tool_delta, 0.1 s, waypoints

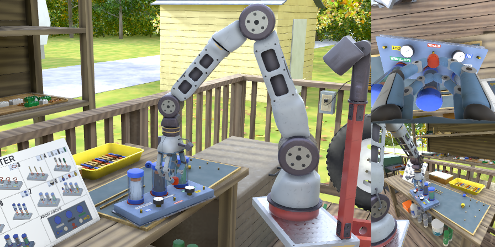R -43 545 1439, 0 100 0, -62 0 -79, 18, tips 18 -16 146, 18 18 146, -18 6 142, -18 -6 142. Base. Camera 670, 0 24 97, 100 -1 0

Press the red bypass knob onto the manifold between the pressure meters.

R500500500500500500486t500515494i500479492m500492496r500508496 B500500500
